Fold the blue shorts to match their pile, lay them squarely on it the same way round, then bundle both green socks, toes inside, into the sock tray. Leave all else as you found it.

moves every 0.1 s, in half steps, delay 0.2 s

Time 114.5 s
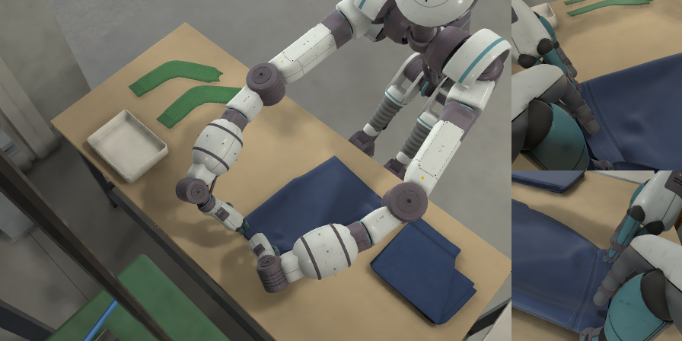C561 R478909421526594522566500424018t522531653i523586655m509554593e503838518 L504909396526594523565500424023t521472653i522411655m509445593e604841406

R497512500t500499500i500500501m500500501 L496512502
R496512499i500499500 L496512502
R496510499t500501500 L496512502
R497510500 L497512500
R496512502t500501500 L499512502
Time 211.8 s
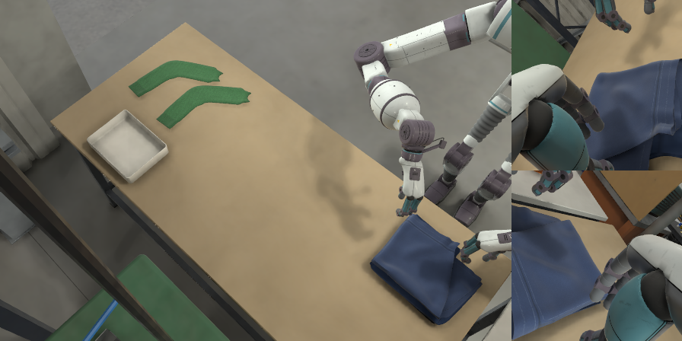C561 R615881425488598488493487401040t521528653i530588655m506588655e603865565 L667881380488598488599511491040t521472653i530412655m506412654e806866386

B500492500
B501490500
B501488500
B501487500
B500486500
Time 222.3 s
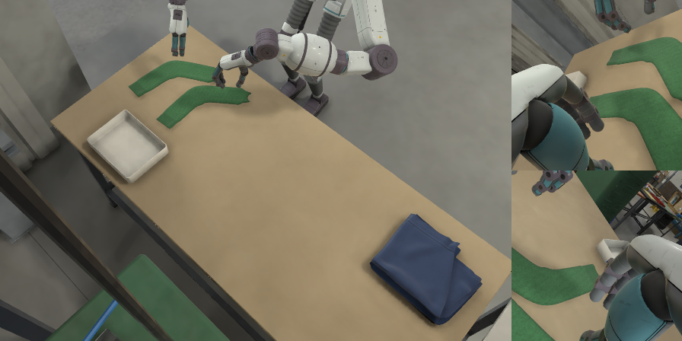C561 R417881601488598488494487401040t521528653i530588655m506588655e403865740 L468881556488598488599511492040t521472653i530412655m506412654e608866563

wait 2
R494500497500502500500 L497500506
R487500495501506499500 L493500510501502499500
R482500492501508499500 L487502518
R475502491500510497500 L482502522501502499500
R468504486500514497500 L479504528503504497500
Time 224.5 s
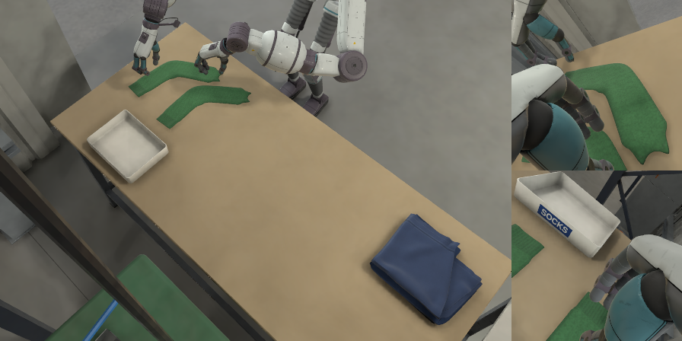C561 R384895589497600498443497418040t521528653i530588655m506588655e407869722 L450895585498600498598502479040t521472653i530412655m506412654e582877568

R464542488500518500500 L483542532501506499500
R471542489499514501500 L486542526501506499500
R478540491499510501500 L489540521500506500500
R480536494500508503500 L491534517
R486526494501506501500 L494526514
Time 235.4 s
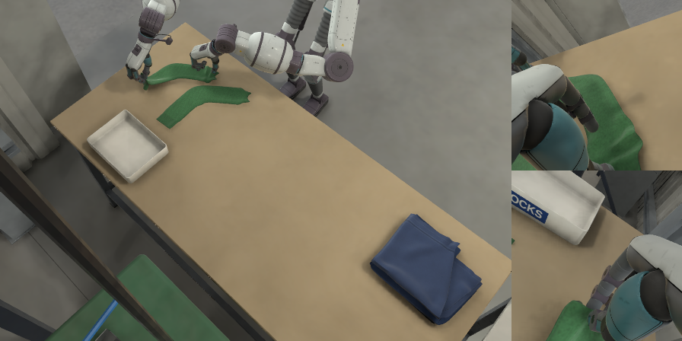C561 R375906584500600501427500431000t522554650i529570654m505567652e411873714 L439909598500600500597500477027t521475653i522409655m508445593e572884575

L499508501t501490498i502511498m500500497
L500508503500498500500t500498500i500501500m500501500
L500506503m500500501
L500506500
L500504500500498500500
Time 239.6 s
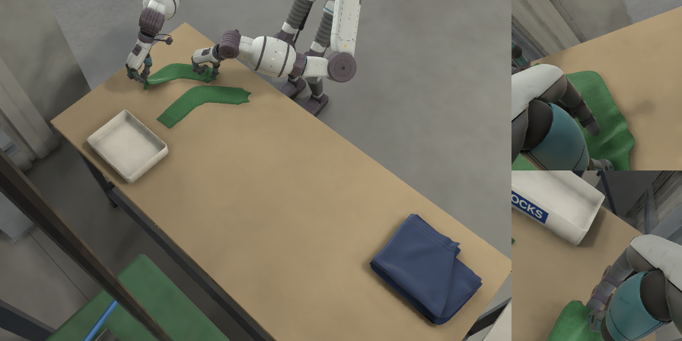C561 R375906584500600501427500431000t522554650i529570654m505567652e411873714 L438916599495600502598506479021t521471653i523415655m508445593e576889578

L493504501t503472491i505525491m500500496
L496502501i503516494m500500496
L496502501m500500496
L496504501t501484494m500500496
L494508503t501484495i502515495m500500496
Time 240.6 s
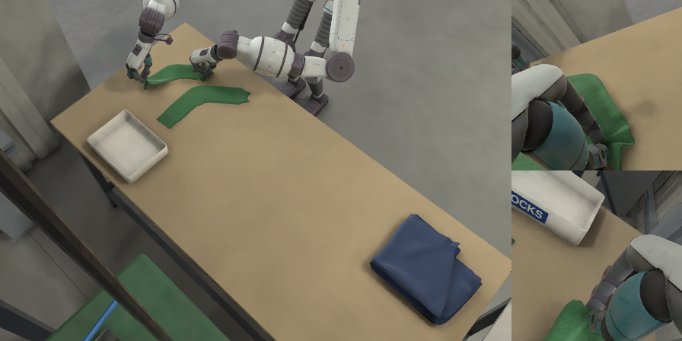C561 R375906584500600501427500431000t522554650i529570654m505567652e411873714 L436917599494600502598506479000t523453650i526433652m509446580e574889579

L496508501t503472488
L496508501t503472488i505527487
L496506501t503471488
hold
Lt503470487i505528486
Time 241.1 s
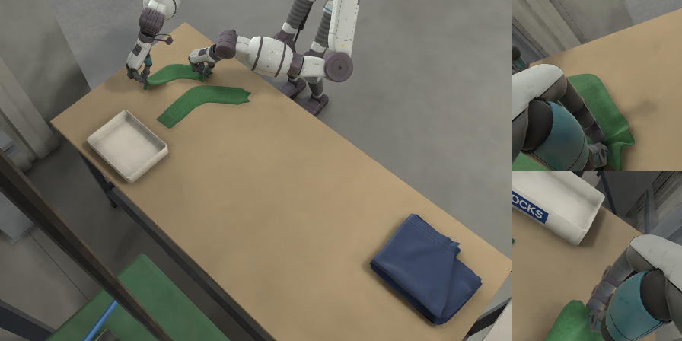C561 R375906584500600501427500431000t522554650i529570654m505567652e411873714 L435916600494600502598506479000t523453651i526433653m509444579e573889579

L500508500i505529486
hold
hold
Lt503469486i506529485
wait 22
L501504499
R499500499 L501498499
R499498499 L501490499
R501494499 L500480500
R503492500 L500472500
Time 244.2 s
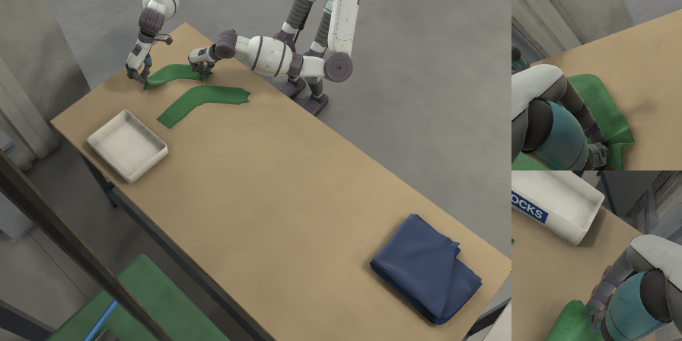C561 R375906584500600501427500431000t522554650i529570654m505567652e411873714 L435916600494600502598506479000t523453652i525434653m509444579e573889579

R504492499 L501468499
R503492497 L503466497
R506490495 L504464496
R507488493500498500500 L507464496
R512486492500496500500 L510468496500498500500
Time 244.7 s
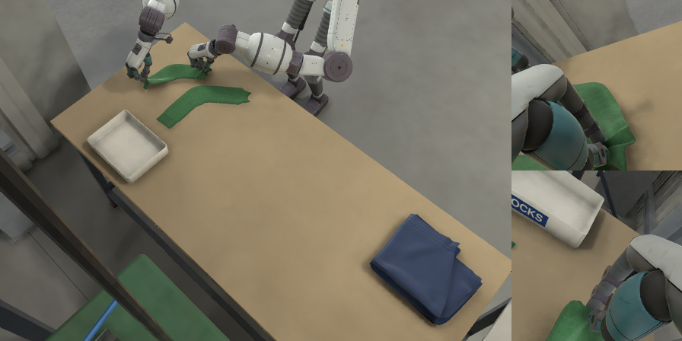C561 R376904583500600501427500431000t522554650i529570654m505567652e411873713 L435908599494600502598506479000t523453652i525434653m509444579e572887577

R514484489500494500500 L513470496
R519484488 L517470495
R523482484500496500500 L523470492499498499500
R527482482500496500500 L526472489
R532480478500494500500 L529472490
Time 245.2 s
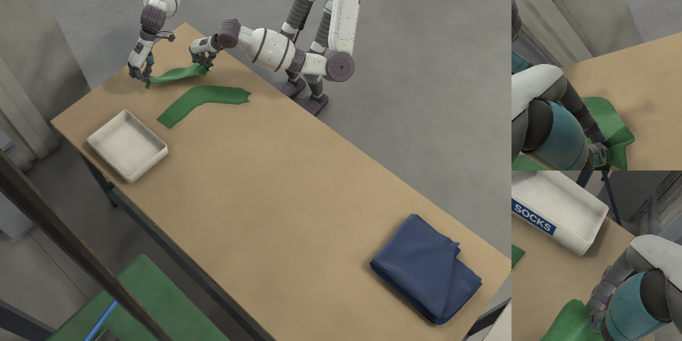C561 R379900581500600501430500429000t522554650i529570654m505567652e411872711 L439900598494600501598506480000t523453652i525434653m509444579e573884574

R536480477 L533474488501498499500
R539478474500496500500 L537478490
R540478473500496500500 L539480488500498500500
R539480474500494500500e502492476 L539482488500498500500
R536482477e502490479 L536486488
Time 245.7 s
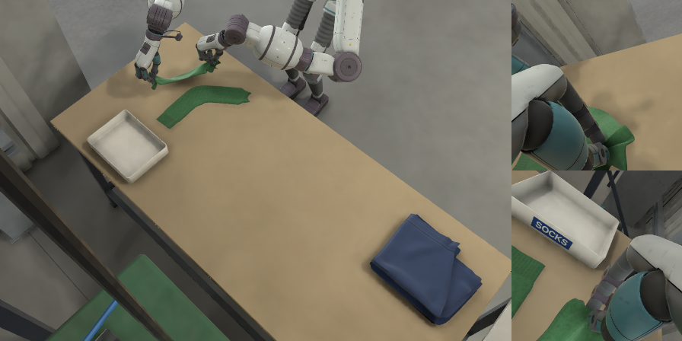C561 R388894575500600500433500426000t522554650i529570654m505567652e412871706 L447894595495600501598506482000t523453652i525434653m509444579e579881571

R530484480500498500500 L531490492
R527486482499498499500 L526494492499498499500
R520490486 L520496495
R514492492500498500500 L514496495
R507496496 L507498496501500499500
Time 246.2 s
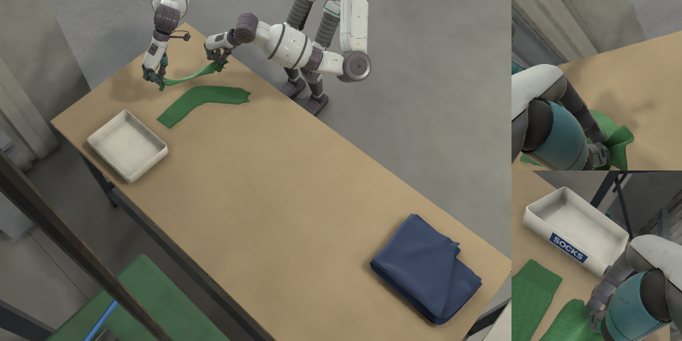C561 R397890570500600500435500424000t522554650i529570654m505567652e413869700 L455891593495600500599505484000t522453652i525434653m509444579e587879570

R503500497
hold
R500500500
hold
hold
R502500496 L503500497
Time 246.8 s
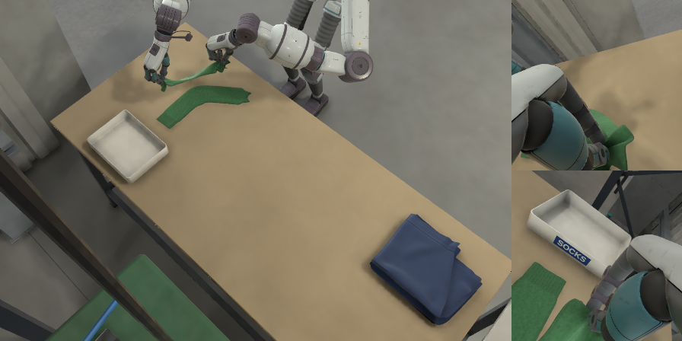C561 R398890569500600500435500424000t522554650i529570654m505567652e413869699 L456890592495600501599505484000t523453652i525434653m509444579e589879569

R503500492 L503500492
R506500486 L505500487
R506500483 L506500483
R508502479 L508500479
R508502476 L509500475
R509504472 L511502473
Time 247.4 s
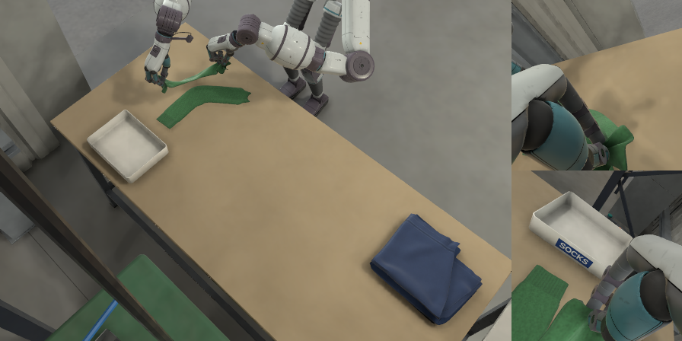C561 R399890567500600500435500424000t522554650i529570654m505567652e414869697 L457890591495600501599505484000t523453652i525434653m509444579e590878569

R511506471 L511502473
R511508473 L509502475500498503500
R508508479 L508504476
R506514483 L508512482
R506520486 L506520483
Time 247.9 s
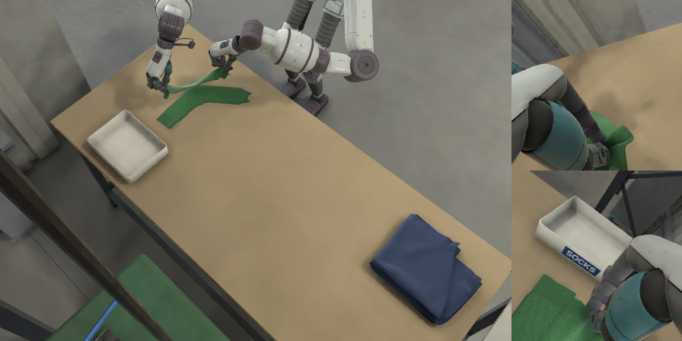C561 R401891559500600500435500424000t522554650i529570654m505567652e417869690 L460891584495600501599505484000t523453652i525434653m509444579e594876568

R505530487 L505528487
R505532487 L505532487
R506532486 L505534487
R505528485 L505530485
R505528485e506504492 L505528485
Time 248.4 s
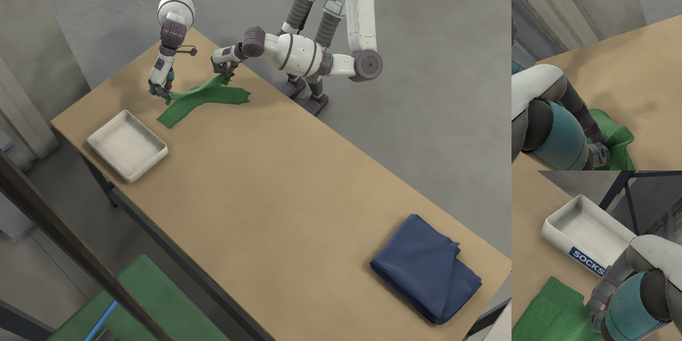C561 R403897556500600500435500424000t522554650i529570654m505567652e420870688 L461896580494600501599506485000t523453652i525434653m509444579e598877569

R506526483e506502492 L506526483
R506526483 L506526483
R506524483 L508526482
R506528483 L508528485
R505528485 L508528485
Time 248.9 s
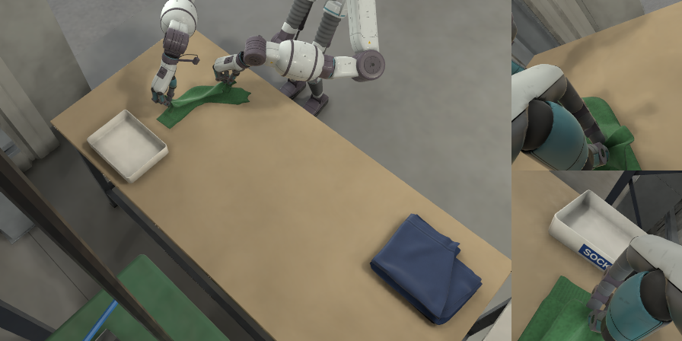C561 R404904552500600500435500424000t522554650i529570654m505567652e422872685 L462903575494600501599506485000t523453652i525434653m509444579e601879570

R506524486 L505524485
R505520487 L505522487499500499500
R505518490 L503518492
R502516493 L502514493
R502512496 L502510493
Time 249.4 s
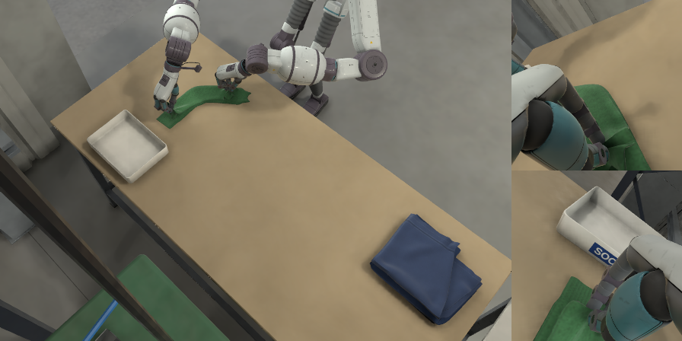C561 R406910548500600500435500424000t522554650i529570654m505567652e425873682 L464910572494600501599506485000t523453652i525434653m509444579e603880572

R502508496 L502508496
hold
L500502500
hold
hold
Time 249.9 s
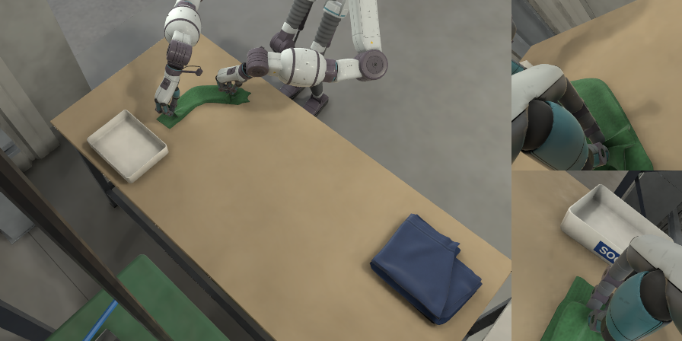C561 R406913546500600500435500424000t522554650i529570654m505567652e426874681 L465912570495600500599505485000t523453652i525434653m509444579e603880572

hold
R499502499i500478491 L503500500t503471488i505527487
R497502497t503517493i500484494m501496498 Lt502475490i504524490
R497500494t501499500i500497498m501504501 L506500500t501482493i503516493m500500502
R496500493t500491503i499502500m500505502 L507500499t499494498i499503498m500502509
R495502494t500485504i499507501m500509502 L509500497t498506501i497490501m500500510
R495502494i499504501m500505501 L509500497t499504501i499493502m500502508
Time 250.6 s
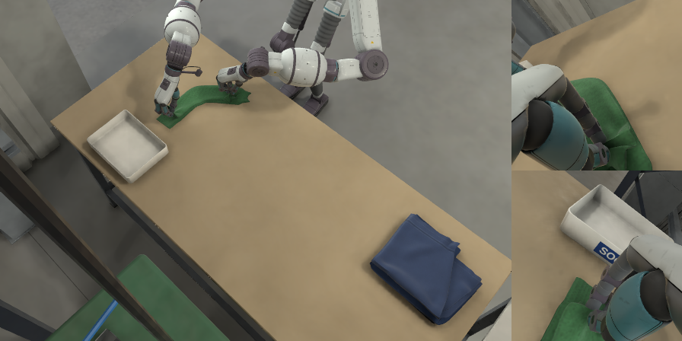C561 R406913546500600500435500424000t521553650i530570654m506569653e427874681 L465912570495600500599505485000t523453652i526434653m509444580e604880572

R495502494t500491501i500506501m500505501 L509502497t499509502i498490502m500500503
R496502493t500499500i500501500m500501500 L509502497t500504501i500496501m500500503
R495502494t500498500i500503500m500503500 L510500499t500506500i499495500m500500503
R496500493t500501500i500500499m500501500 L510500499t500500499i500501500
R495500494t500497500i500504500m500504500 L507500499t500503500i499498500m500500502
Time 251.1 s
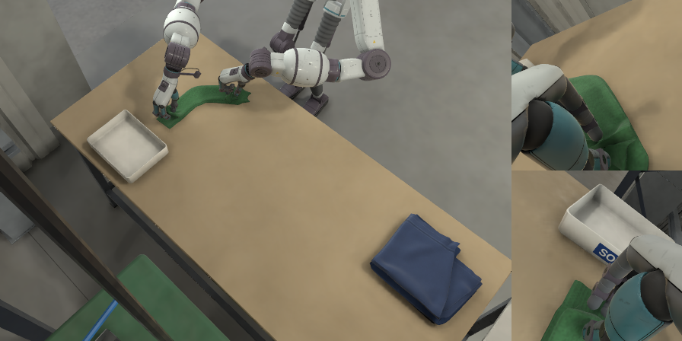C561 R404914544500600500435500424016t522539654i530576655m506576655e427873679 L467913570495600500599505485005t521460654i524423655m509445591e606880572

R495498494t500499500i500501500m500501500 L507500499t500501500i500499500m500500501
R492498494t500496500i500504501m500503500 L507498499t500505500i499495499
R495498494t500499500i500501500m500501500 L508498500t500501500i500499500
R495498494t500496500i500504500m500504500 L508496500t500503500i499497500
R495496494t500500499i500500499m500500499 L507496499i500498500
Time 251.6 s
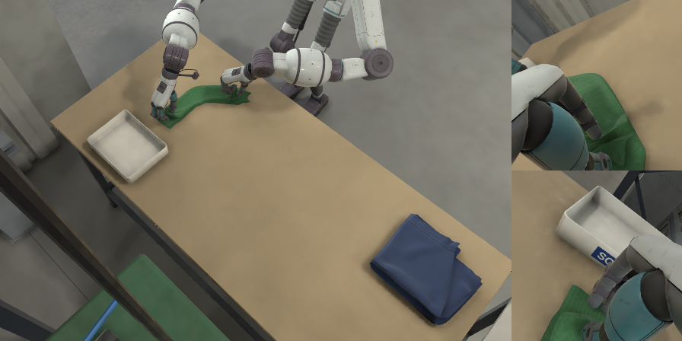C561 R403913542500600500435500424023t521536654i530580655m506580655e427872677 L470912569495600500599505485011t521464653i523420655m509446593e609879572

R495494494t500497500i500503500m500503500 L507496499t500505500i499495500
R497496494t500499500i500501500m500501500 L507498499t500501500i500499500
R497496494t500495500i500504500m500504500 L507498499t500503500i499497500
R497496497t500493500i500507500m500507500 L504498499t500506500i499494500
Rt500492500i500508500m500508500 Lt500508500i499492500
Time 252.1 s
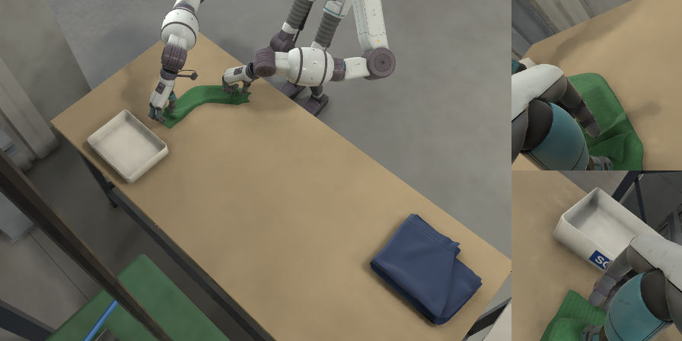C561 R402912541500600500435500424028t521534653i530582654m506583654e428871676 L471912569495600500599505485016t521468653i523417655m509446593e610878572

Rt500494500 L500498500
hold
hold
R501492499 L503494500
R499482499t500499500i500501500m500501500 L503484500
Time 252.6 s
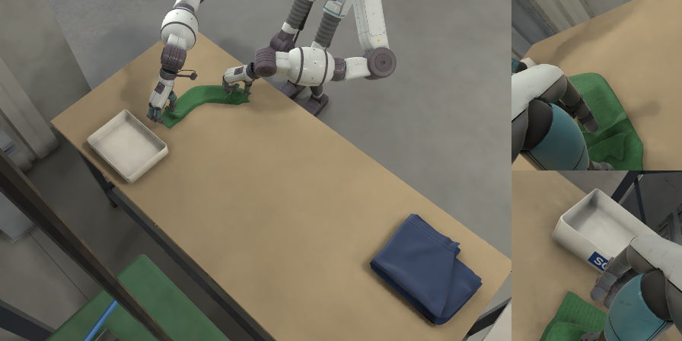C561 R401912541500600500435500424045t521525653i530591654m506591654e428870675 L472911569495600500599505485028t521475653i522409655m509446593e611878572

R499468499t500497500i500503500m500503500 L506472500
R500462500t500499500i500501500m500501500e487482498 L507464499
R501456501500498500500t500496500i500504500m500504500e486480500 L510458496
R501456504500494500500t500499500i500501500m500501500e484482504 L514456492501498499500
R502458514499488499500t500495500i500504500m500504500 L519458488500496497500
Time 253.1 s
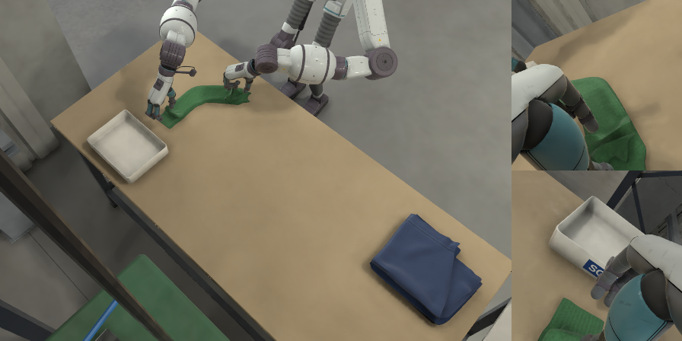C561 R401905541500600500435500424049t521523653i530593654m506593654e426868675 L473905569495600500599505485028t521475653i522409655m509446593e612876571

R505460526500486500500t501499500i500501500m500501500 L522462485502494496500
R510464540501484499500t501496500i500504500m500504500 L525464482500492494500
R513466548501484499500t500499500i500501500m500501500 L528466477500492494500
R514476553500486497500t500496500i500504500m500504500 L528474477499494496500
R514484547499488499500t500499500i500501500m500501500 L525482479500496497500
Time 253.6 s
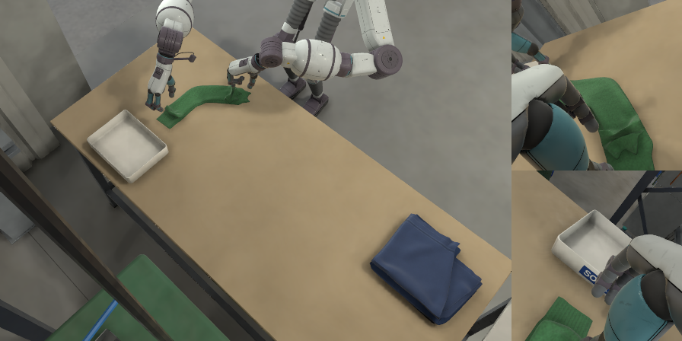C561 R403895547500600500444500417057t522519653i530597654m506597654e421866680 L479895565498600500599502489028t521475653i522409655m509446593e614870568

R512492539501492499500t500497500i500503500m500503500 L520488484500496497500
R508494529501494499500 L515492486
R504496516 L509496492
hold
hold
